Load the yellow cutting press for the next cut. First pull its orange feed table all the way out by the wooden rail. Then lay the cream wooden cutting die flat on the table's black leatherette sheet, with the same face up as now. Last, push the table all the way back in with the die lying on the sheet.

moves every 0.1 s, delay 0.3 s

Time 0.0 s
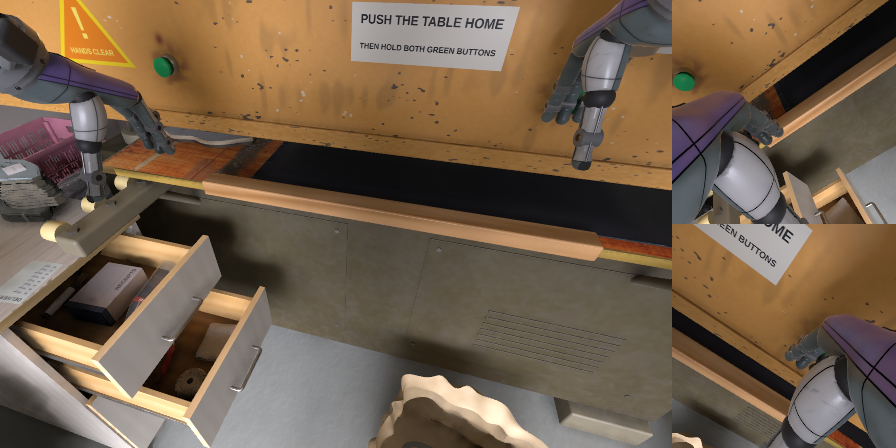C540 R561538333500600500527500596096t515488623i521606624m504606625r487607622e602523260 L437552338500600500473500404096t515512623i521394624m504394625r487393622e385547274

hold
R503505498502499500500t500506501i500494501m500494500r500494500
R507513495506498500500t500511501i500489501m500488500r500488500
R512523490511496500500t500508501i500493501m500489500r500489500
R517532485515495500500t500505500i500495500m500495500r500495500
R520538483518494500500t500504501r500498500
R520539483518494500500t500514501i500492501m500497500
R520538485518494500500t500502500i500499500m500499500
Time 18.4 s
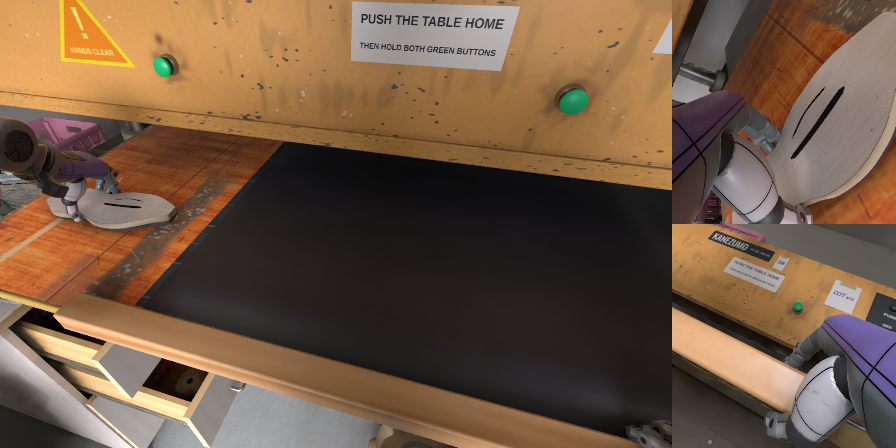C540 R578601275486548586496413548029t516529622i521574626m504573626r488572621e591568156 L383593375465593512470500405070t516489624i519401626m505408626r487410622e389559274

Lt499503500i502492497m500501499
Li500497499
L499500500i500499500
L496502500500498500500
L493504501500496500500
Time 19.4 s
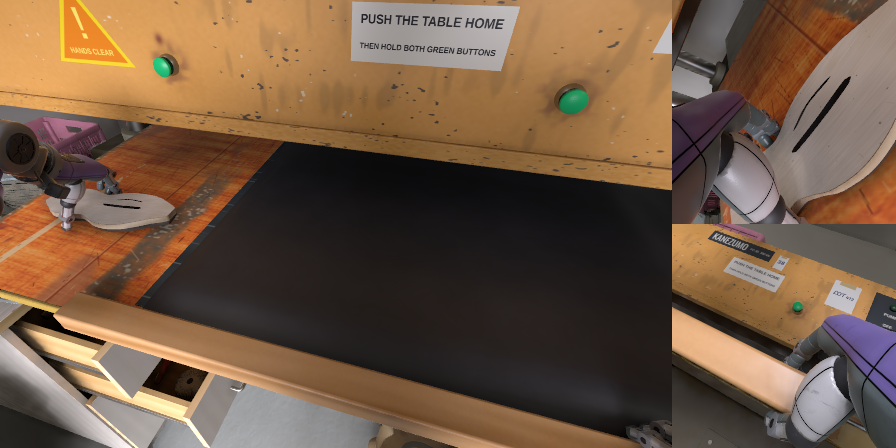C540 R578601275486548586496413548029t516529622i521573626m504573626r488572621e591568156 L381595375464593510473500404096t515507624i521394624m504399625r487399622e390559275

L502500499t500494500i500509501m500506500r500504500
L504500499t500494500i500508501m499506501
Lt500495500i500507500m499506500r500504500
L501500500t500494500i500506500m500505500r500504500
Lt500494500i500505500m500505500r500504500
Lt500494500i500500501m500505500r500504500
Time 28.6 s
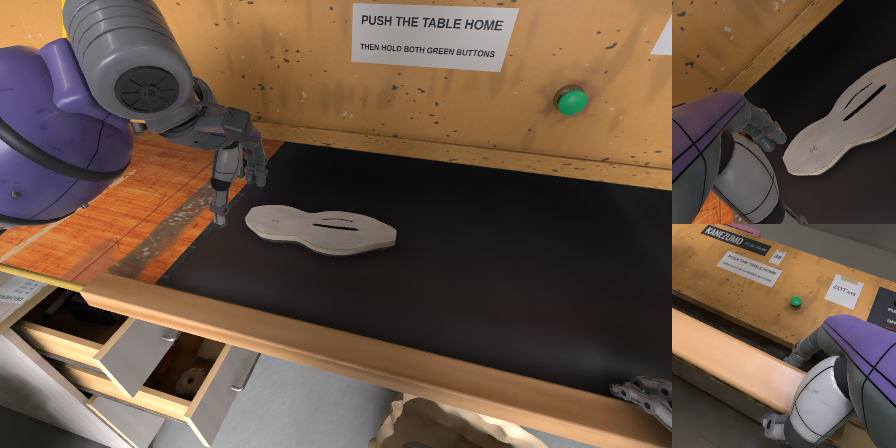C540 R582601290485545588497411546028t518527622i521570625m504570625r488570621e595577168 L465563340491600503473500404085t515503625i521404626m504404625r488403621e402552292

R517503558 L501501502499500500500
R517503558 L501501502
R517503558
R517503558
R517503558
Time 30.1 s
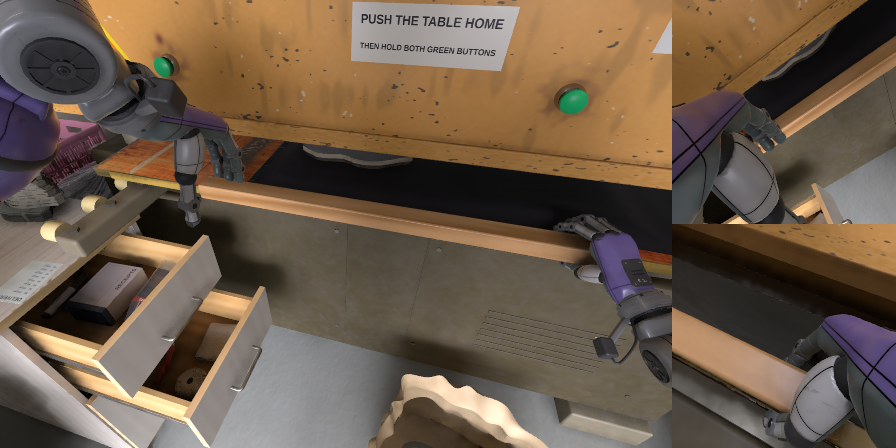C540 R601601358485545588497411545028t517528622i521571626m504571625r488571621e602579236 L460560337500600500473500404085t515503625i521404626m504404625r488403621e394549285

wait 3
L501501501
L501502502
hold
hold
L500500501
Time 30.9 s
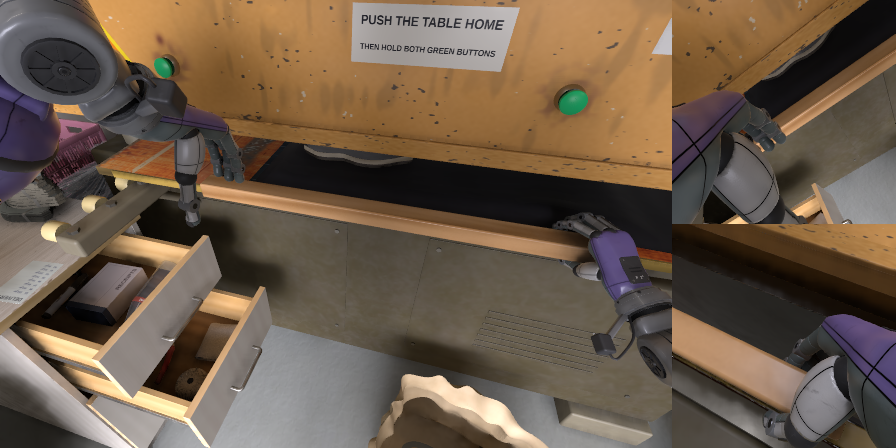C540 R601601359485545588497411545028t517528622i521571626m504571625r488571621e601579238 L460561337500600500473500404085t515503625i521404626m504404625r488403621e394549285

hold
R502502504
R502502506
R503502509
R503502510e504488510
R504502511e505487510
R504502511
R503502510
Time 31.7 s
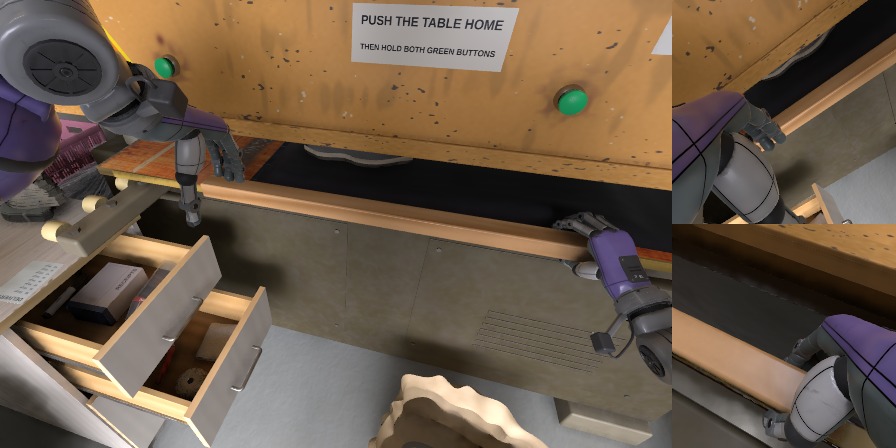C540 R601601360485545588497411545028t517528622i521571625m504571625r488570621e601579239 L460561338500600500473500404085t515503625i521404626m504404625r488403621e394549286

R500501501500500500500
Rm500488497
Rr500496499
Rt501525491i499478494m500489497
Rt501526491
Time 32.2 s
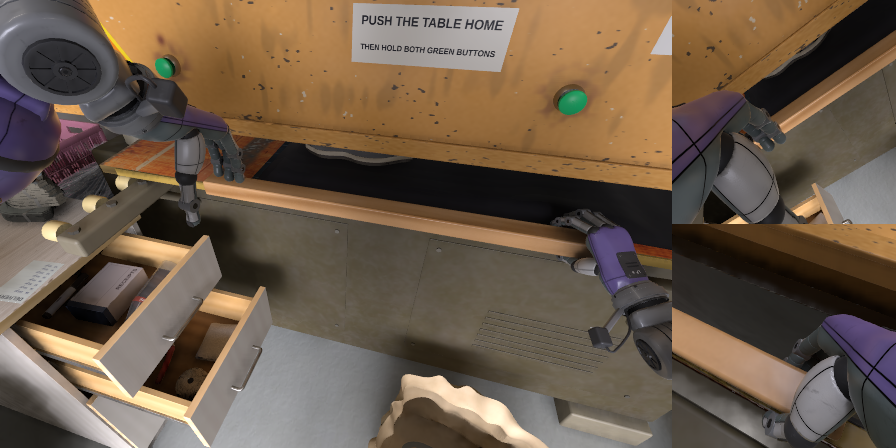C540 R602601362486543589497410543027t517528622i521571625m504570625r488570621e600578241 L460561337500600500473500404085t515503625i521404626m504404625r488403621e394549286

Rm501488497 L500501501
R500501501500500500500
hold
Rt501527491i499477493m500488496
Rm500488496
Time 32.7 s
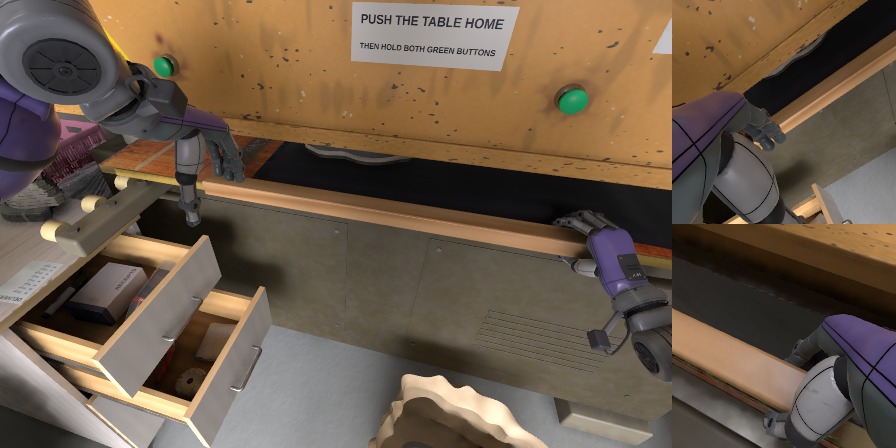C540 R602601361485542589497409542027t517528623i521570626m504569625r488569621e600578241 L460561337500600500473500404085t515503625i521404626m504404625r488403621e394549285

R500500500500500500500
Ri499477493
Rt502527490
Rr500497500
Ri499479493m500488496
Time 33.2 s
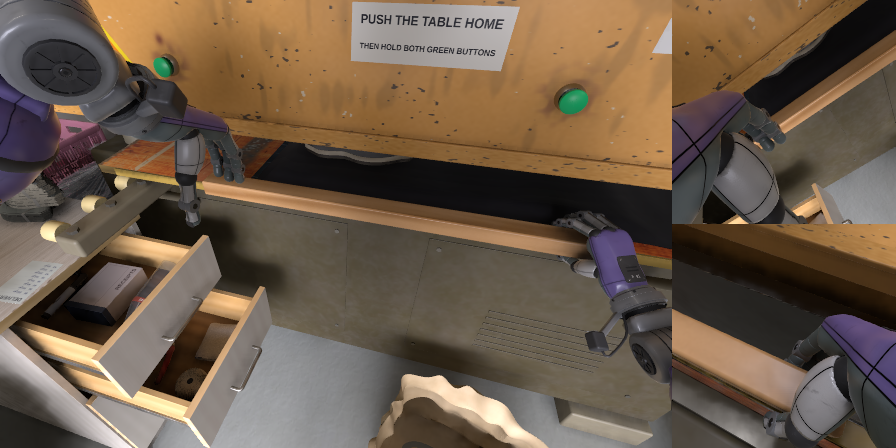C540 R602600361486539591497408539026t517528623i521569626m504568625r488568621e599579241 L460561337500600500473500404085t515503625i521404626m504404625r488403621e394549285

Rt501522493i499482495m500492497r500501500
Rt499503500i500499500m500505500r500510501
Rt499482501i500516500m500514500r500517501
Rt499476501i500519500m500520500r500515501
Rt499475500i500520499m500518500r500513499
Rt499488500i500509499m500509500r500508499
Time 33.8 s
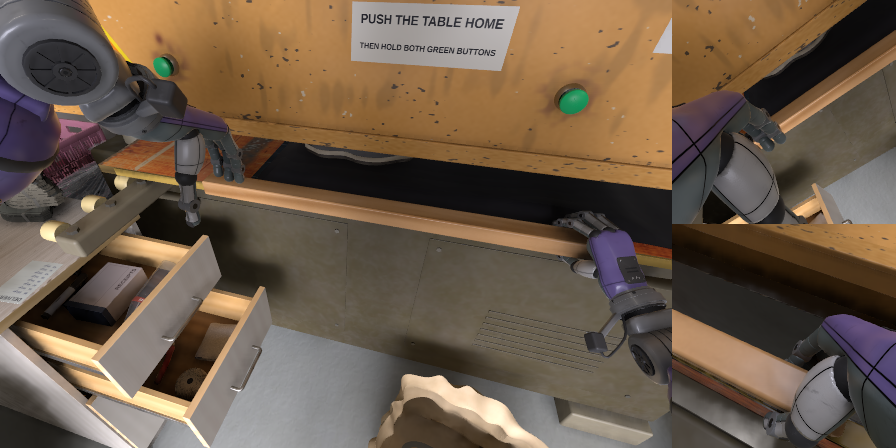C540 R602600361486539591497408539029t516527623i521571626m504571625r488574622e599579241 L460561337500600500473500404085t515503625i521404626m504404625r488403621e394549285

Rt500497500
Ri500499500
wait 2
R498500491496500500500
R495499480492500500500
R493497465490499500500
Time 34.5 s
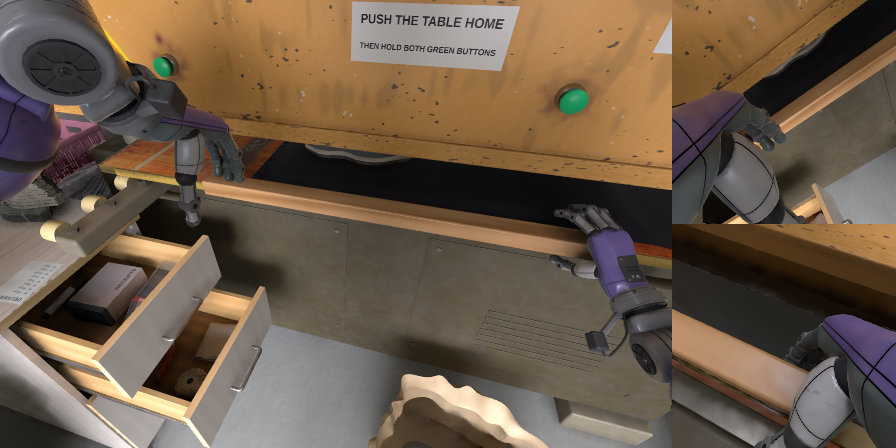C540 R602600361486540590497408540072t515503624i521590625m504590626r487591621e599579241 L460561337500600500473500404085t515503625i521404626m504404625r488403621e394549285

R491495455491499500500
R490495450494499500500
R491496451
R494497462500499500500
R496499473
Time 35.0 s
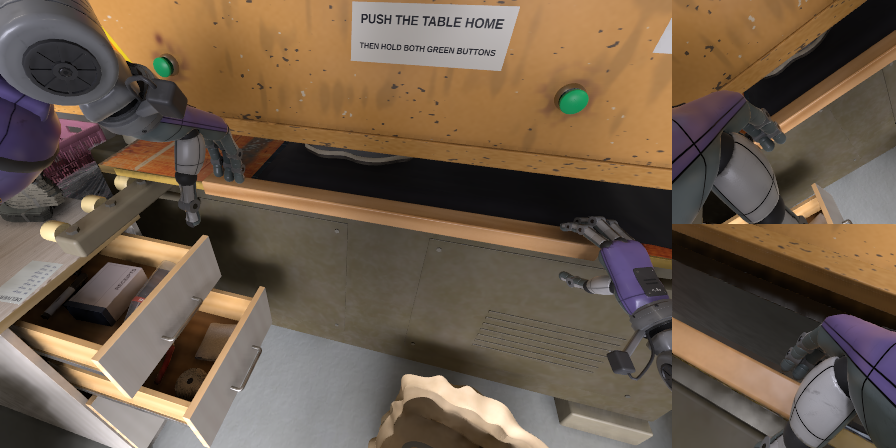C540 R599600348485551585497414551072t515503624i521590625m504590626r487591621e607578225 L460561337500600500473500404085t515503625i521404626m504404625r488403621e394549285

R498499488
R499500496
R500500500
hold
hold
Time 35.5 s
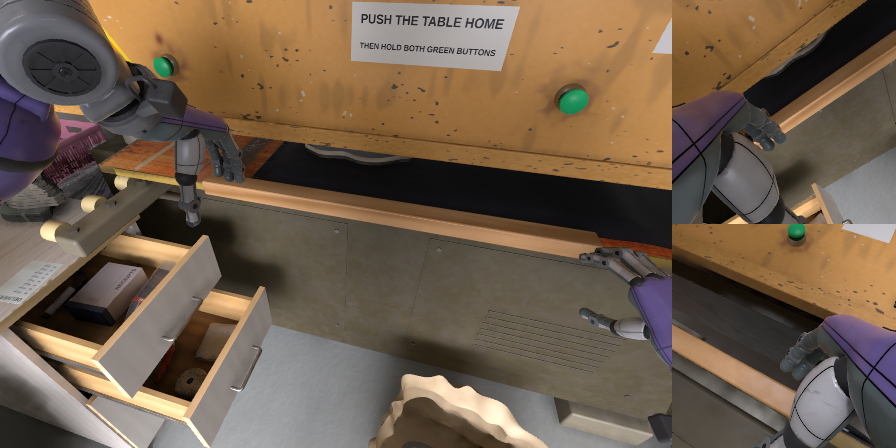C540 R596599331485553583496415553072t515503624i521590625m504590626r487591621e609577207 L460561337500600500473500404085t515503625i521404626m504404625r488403621e394549285

hold
hold
hold
hold
hold
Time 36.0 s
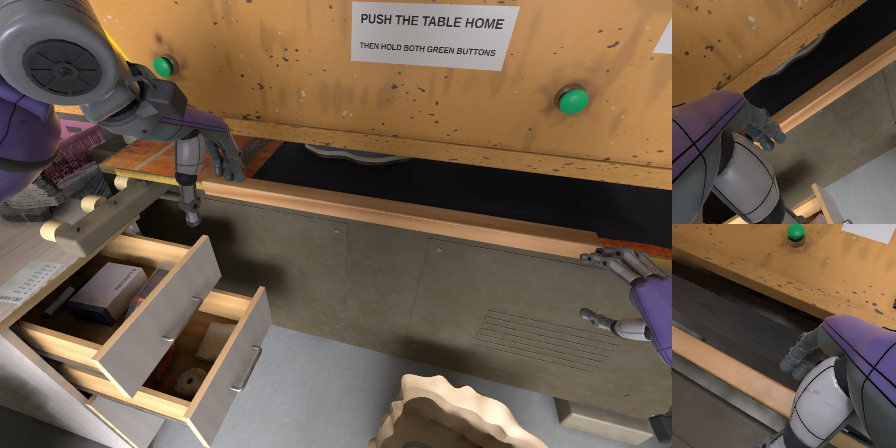C540 R596599330485553583496415553072t515503624i521590625m504590626r487591621e610577207 L460561337500600500473500404085t515503625i521404626m504404625r488403621e394549285

hold
hold
hold
hold
hold
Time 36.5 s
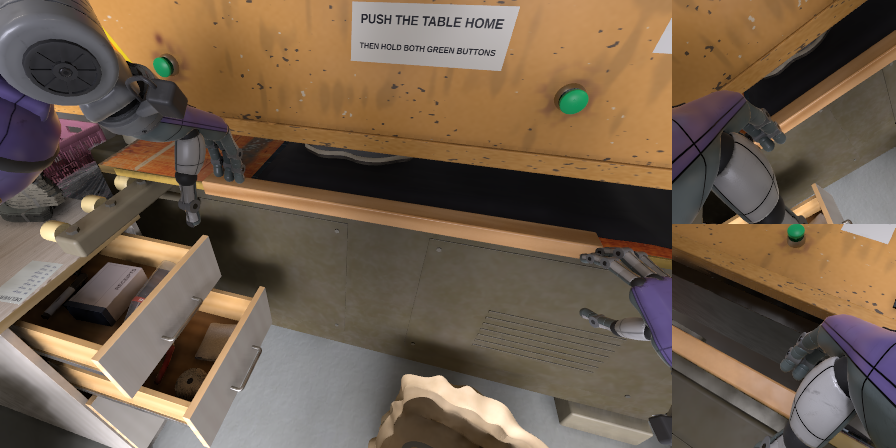C540 R596599330485553583496415553072t515503624i521590625m504590626r487591621e610577207 L460561337500600500473500404085t515503625i521404626m504404625r488403621e394549285

done
